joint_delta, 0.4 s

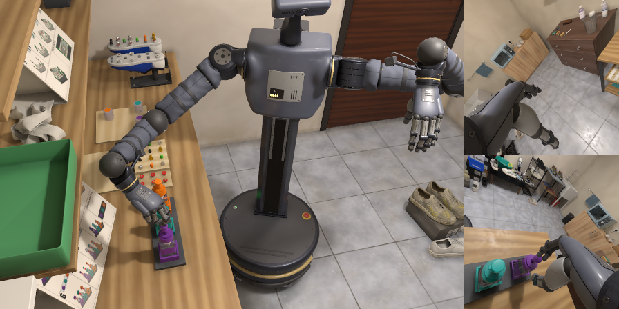R joints 52 42 -24 63 84 -93 -67, 601 -353 186, 1 4 -100, 31 95 4, 36, tips 15 21 124, 24 72 126, 6 72 126, -10 40 66, -22 40 59. L joints 114 79 -69 118 91 -98 39, 421 354 471, 0 0 -100, -100 0 0, 96, tips 15 12 123, 21 -106 124, 4 -106 125, -13 -107 122, -28 -104 102. Torso joints 740. Base. Camera 1352 -10 1184, -73 -10 -68, -15 99 1

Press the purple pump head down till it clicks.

R523503502507502479519499t500500500i500501500m500500500r500500500l500500500 B500500500
